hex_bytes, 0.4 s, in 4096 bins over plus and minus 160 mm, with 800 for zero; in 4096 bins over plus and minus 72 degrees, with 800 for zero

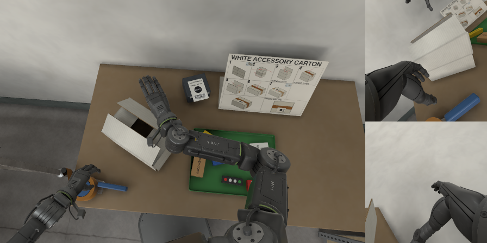R -119 707 330, -32 71 63, -33 -71 63, 81, tips 12 -31 88, 17 110 90, 3 111 91, -10 111 88, -26 105 70. L -340 870 65, 15 98 12, -23 15 -96, 45, tips 10 -10 106, 21 -68 104, 3 -68 105, -11 -68 103, -23 -71 92. Base. Camera 1066, 0 95 32, 100 0 0

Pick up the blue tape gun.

7FC7FF7FE8008008000008008008008008008008008008008008008008008008008978BD9D177980B7AB6EC8008008007EB80080E800800800800800800800800800800800800
